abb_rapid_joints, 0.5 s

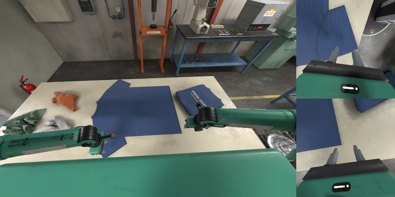R joints 68 70 -105 137 -132 70 -103, 368 -288 913, 17 0 -99, 0 -100 0, 50. L joints 47 66 -94 138 45 -76 -11, 285 258 864, -1 0 -100, -100 0 1, 45. Torso joints 741. Base. Head -3 52. Camera 129 -4 1526, 62 -3 -78, -5 -100 0
T_ROB_R: MoveAbsJ [68.4,69.8,-105.0,137.3,-132.4,70.4,-103.3], vmax, fine, tool0;
T_ROB_R: g_MoveTo 50.5;
T_ROB_L: MoveAbsJ [47.1,65.6,-94.3,138.3,44.9,-76.1,-10.6], vmax, fine, tool0;
T_ROB_L: g_MoveTo 44.6;
Set_torso [741.2];
Set_base [0.0,0.0,0.0];
Set_head [-2.9,51.6];

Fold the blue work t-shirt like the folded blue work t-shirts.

T_ROB_R: MoveAbsJ [60.0,56.7,-106.3,129.5,-143.2,70.3,-93.6], vmax, fine, tool0;
T_ROB_L: MoveAbsJ [42.7,64.9,-96.6,136.6,38.7,-73.5,-9.0], vmax, fine, tool0;
Set_base [0.0,-0.1,0.0];
Set_head [-3.0,51.5];
